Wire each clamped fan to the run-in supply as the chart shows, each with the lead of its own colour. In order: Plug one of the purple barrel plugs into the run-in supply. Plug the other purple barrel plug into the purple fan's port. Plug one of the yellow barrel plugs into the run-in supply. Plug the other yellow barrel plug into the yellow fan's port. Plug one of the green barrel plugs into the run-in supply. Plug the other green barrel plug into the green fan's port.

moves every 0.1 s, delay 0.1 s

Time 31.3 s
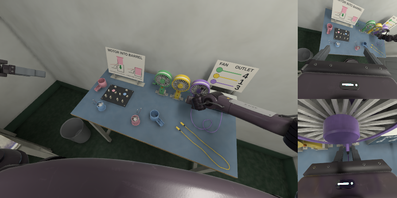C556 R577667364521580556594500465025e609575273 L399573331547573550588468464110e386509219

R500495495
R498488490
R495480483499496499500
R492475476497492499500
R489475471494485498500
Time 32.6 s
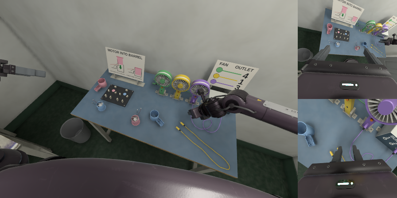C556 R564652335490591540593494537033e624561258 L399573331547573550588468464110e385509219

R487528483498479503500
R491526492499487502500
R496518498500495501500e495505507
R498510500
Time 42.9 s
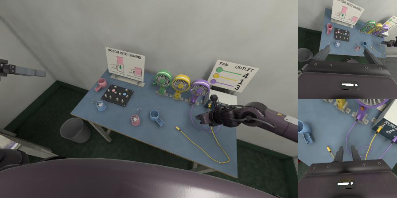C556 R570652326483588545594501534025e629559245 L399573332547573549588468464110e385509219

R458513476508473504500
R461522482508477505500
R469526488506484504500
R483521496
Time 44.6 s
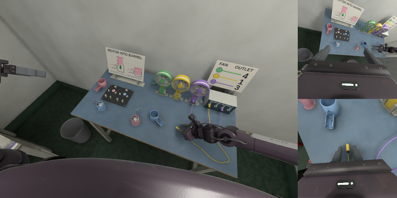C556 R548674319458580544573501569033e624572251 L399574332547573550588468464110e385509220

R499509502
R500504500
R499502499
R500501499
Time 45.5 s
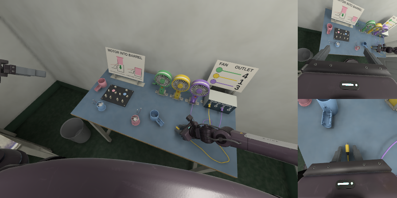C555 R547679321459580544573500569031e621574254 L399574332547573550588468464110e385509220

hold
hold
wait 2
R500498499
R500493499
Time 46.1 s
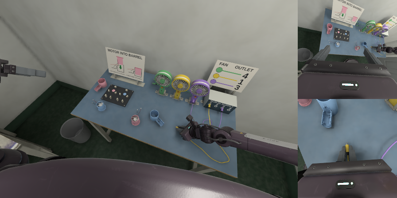C555 R547679321459580544573500569010e621574254 L399574332547573550588468464110e385509220

R501484501
R500474502500502500500
R501464508498509499500
R500458514495517497500
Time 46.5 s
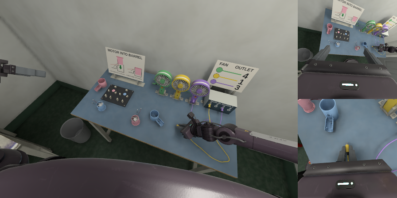C556 R546670321460580545575501566010e623571252 L399574332547573550588468464110e385509219

R500462524495524497500e496491518
R498471531496527497500
R497483537497528497500
R497492540498529497500
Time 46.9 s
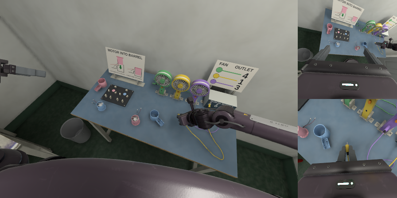C555 R546656333481585550594500535010e622568259 L399573332547573550588468464110e385509220

R498499540501530498500
R500504540503530499500
R502510540505528500500e462519528
R504516540506526500500e462517524
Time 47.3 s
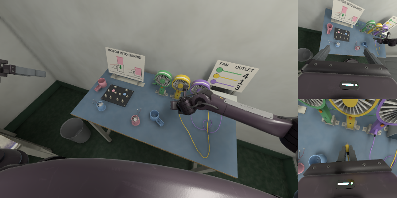C556 R545656351506584554600498491010e608576273 L399574331547573550588468464110e386508219

R506520535506520500500e467514518
R507521528504513501500e474510512
R507517519503506501500e483505508
R505511510
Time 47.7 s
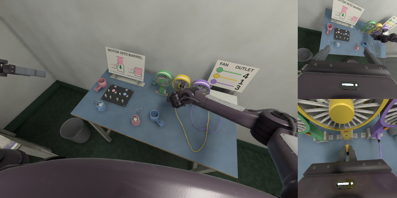C556 R548665366521580556594500465010e595582281 L399573331547573550588468464110e386509219

R503506504501500500500
R502503501500500500500
R501502500
hold
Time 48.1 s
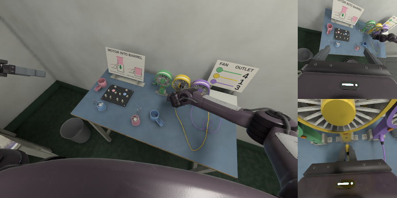C556 R548668368521580556594500465010e592582282 L399573331547573550588468464110e386508219

hold
hold
R502498501
R503498505
R503498507
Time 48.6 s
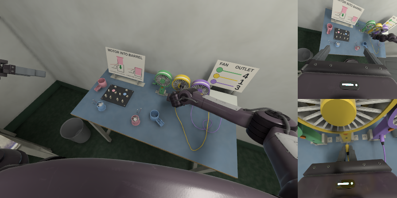C556 R549668369521580556594500465010e592582282 L399573331547573550588468464110e386509219

R502499506
R503499505
R504498506
R504498506
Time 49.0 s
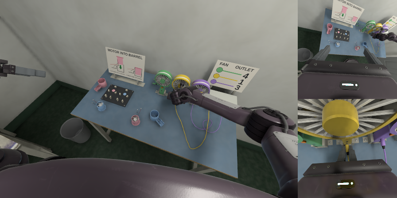C556 R550668372521580556594500465010e590582283 L399573331547573550588468464110e386508219

R504498507
R504498509
R505498511
R505497510
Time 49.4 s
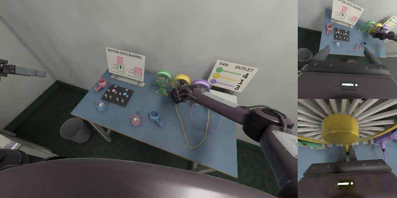C555 R551668374521581555594500465010e589582285 L399573332547573550588468464110e386509220

R505497510
hold
hold
hold
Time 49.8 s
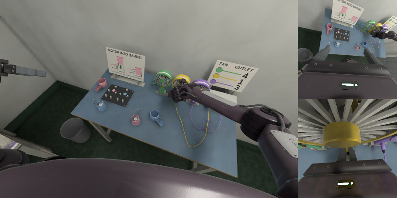C555 R551668376521581554594499465010e588582286 L400573332547573550588468464110e386509221

R503497506
R502498502
R501498499
R500498497
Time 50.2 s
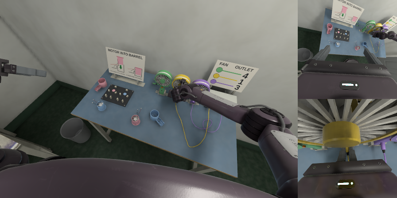C555 R551668375521581555594499465010e589582285 L400574332547573549588468464110e386509220

R500498497
R500498497
hold
hold
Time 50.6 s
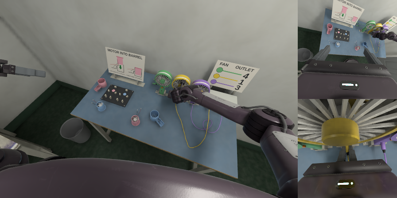C556 R550667374521580556594500465010e590582283 L399573331547573550588468464110e386508218

R501499498
hold
hold
hold
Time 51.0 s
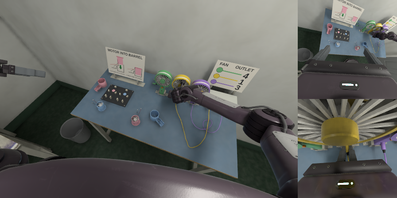C556 R551668374521580556594500465010e590582283 L399573331547573550588468464110e386508218

R501499499
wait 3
R501499499500500500516
hold
hold
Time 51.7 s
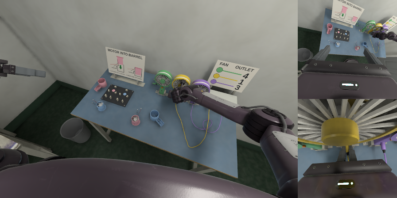C556 R551668374521580556594500465010e590582284 L399573331547573550588468464110e386508219

hold
hold
hold
hold
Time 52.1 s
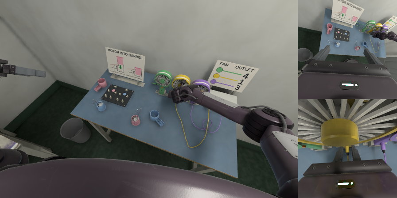C556 R551667374521580556594500465026e590582284 L399573331547573550588468464110e386508219

R499496495
R496491489
R492486482501499501500
R486480476503498502500
R477477471505497504500
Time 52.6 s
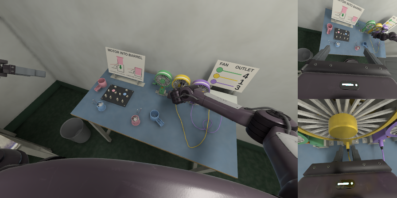C556 R549665371521580556594500465026e593582282 L399573331547573549588468464110e386508219

R468477468506495506500e515496492
R461480468505495505500
R457483470503498502508
R455488471499501499500
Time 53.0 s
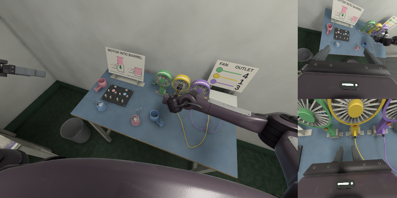C556 R535654357511576564596510472026e598581278 L399573331547573550588468464110e385509219

R456490473495504495500
R463492475494506494500
R470494479495505496500
R479495484497503497500
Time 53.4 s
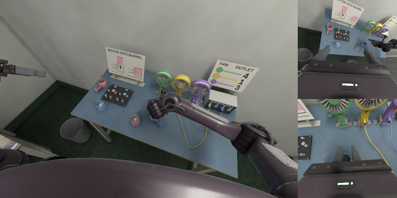C556 R516650346518579559594503467026e582597275 L399574331547573549588468464110e386508219

R486496489
R492498494
hold
R500499499
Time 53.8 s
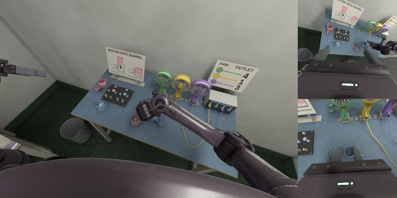C556 R509649341521580556594500465034e572603272 L400573331547573550588468464110e386509219

hold
hold
hold
hold
hold
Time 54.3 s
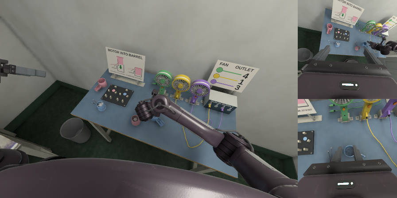C556 R509648341521580557594500465034e572603272 L400573331547573550588468464110e386509219

B503501501
B509503505
B519506510
B528509515
B536511518
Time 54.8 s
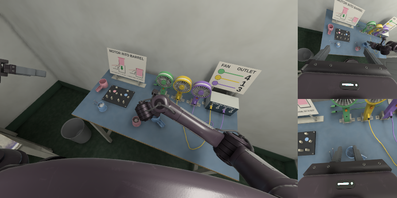C555 R509648342521579557594500465034e571603274 L399573332547573550588468464110e385509221

B542513522
B546515524
B549516526
B550517526
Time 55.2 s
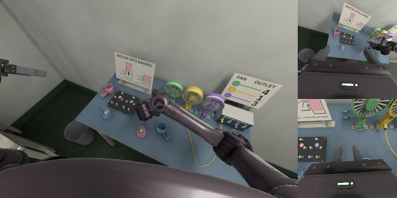C556 R509649341521580557594500465034e571603273 L399574332547573549588468464110e385509220

B549517526
B546515524
B542513522
B537512519
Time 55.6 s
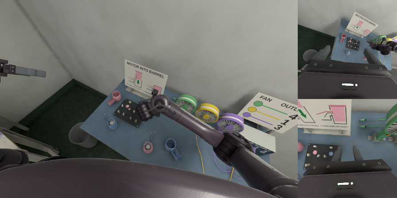C556 R509649341521580556594500465034e572603272 L399574331547573549588468464110e386508218

B530510516
B521507512
B512504507
hold
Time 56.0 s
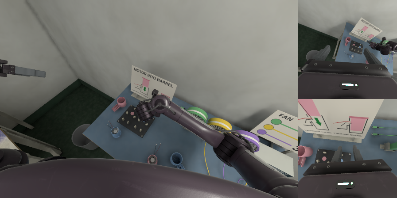C556 R509649340521580556594500465034e572603270 L400574331547573549588468464110e386508217

hold
hold
hold
hold
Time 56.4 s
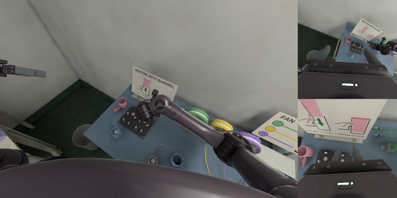C555 R509648341521580557594500465034e572603272 L400573331547573550588468464110e386508219

hold
hold
hold
hold
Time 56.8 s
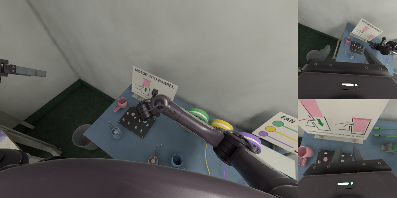C556 R509649341521580556594500465034e572603272 L400574331547573549588468464110e386508219

hold
R507494499
R513488498500499500500
R521481497500494503500
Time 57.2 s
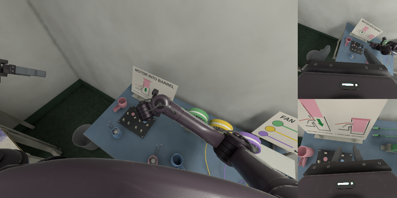C556 R510647341521580557594500465034e572604272 L400573331547573550588468464110e386509219

R526476497501487506500
R527474497502479508500
R526474496502473509500
R525474496502470507500
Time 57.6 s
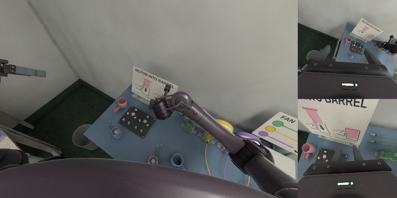C556 R520638340504580560598508483034e588602266 L400573331547573550588468464110e386509219

R524474496503469505500
R525474497503469503500
R529475498503469500500
R534479503503469496500
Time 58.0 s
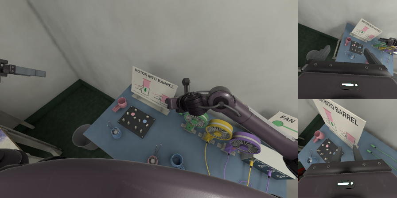C556 R530627339471577557595515529034e613585257 L399573331547573550588468464110e385509219

R538486507502470492500
R539497513499472489500
R538506518497474488500
R534515523495476487500
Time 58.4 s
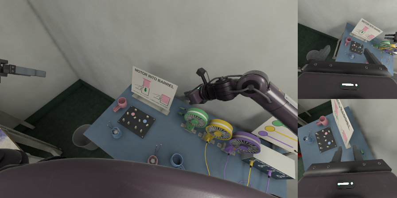C555 R546621342457580542573504568034e621574255 L399573332547573550588468464110e385509220

R530520524494479487500e482486541
R521519519495487491500e486485531
R514514514498495496500e491491517
R509509508
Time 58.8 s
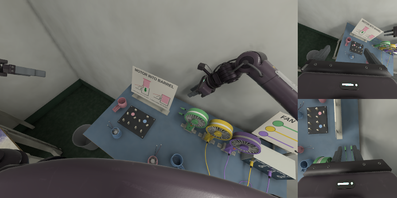C556 R559629352461589522550501586034e615568269 L399573331547573549588468464110e385508219

R505504503
R503501500
R501500500
hold
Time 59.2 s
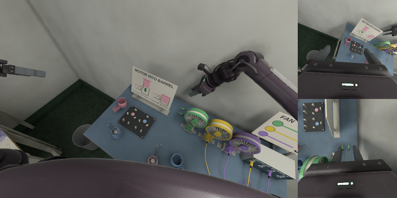C556 R561631355461590522549500587034e614568271 L399573331547573550588468464110e385509219

hold
hold
hold
R501499498
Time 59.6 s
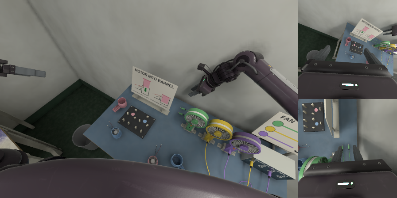C556 R561632355462590522550500587034e614568271 L399573331547573550588468464110e385509219

R501499497
hold
hold
hold
R499505499
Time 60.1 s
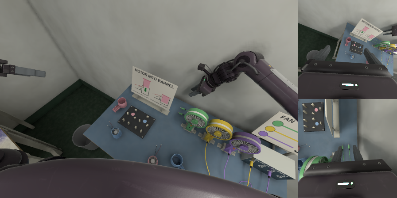C556 R561631354462590522550500587034e614568271 L399573331547573550588468464110e385508219

R499511499
R499521499500499499500
R499529500
R499535499500499500500
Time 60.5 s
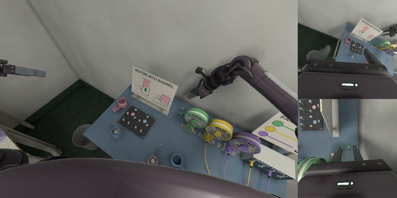C556 R560638355462590521549500587034e613570271 L399573331547573550588468464110e385509219

R501538499
R501539499
R501539498
R501539498
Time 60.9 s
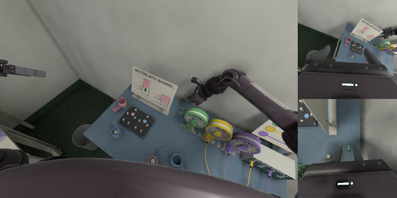C556 R560653355462590521548500588034e609576271 L399573331547573550588468464110e385508219

R500539499
R500537499
R501532499
R502523498
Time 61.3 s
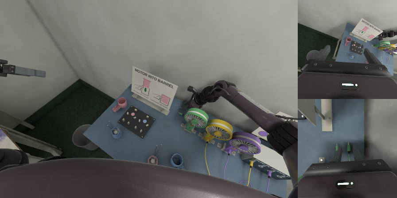C556 R560672355462590521548500588034e604582273 L399573331547573550588468464110e386508219

R501514498
R501507499
R500504499
hold
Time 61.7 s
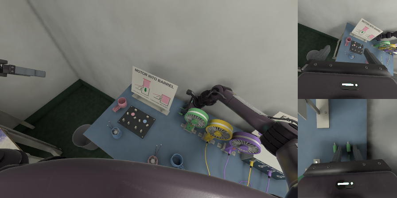C556 R560678355462590521548500588034e601585273 L399573331547573550588468464110e386508219

hold
hold
R501499499500500500466
hold
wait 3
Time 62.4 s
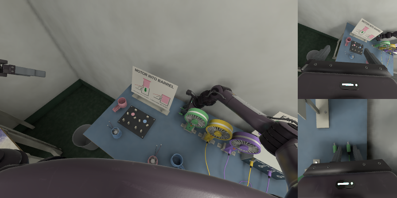C556 R560679355462590521548500588034e601585274 L399573331547573550588468464110e386508219

hold
hold
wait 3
R501495499
R501489499
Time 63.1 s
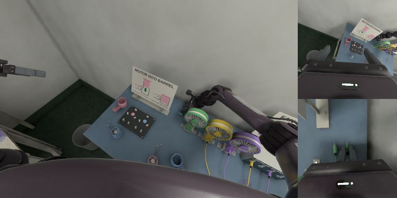C556 R560679355462590521548500588010e601585274 L399573331547573550588468464110e386508219

R501477499
R500466499
R501453498e516482498
R500444498e517478498
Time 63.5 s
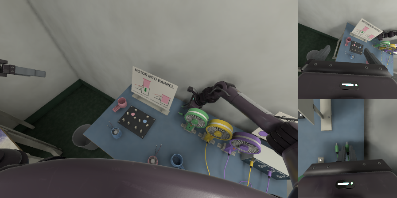C556 R560670355462590521548500587010e605582272 L399573331547573550588468464110e385508219

R500440499
R500440499
R501440499500500501500
R500440499501501501500
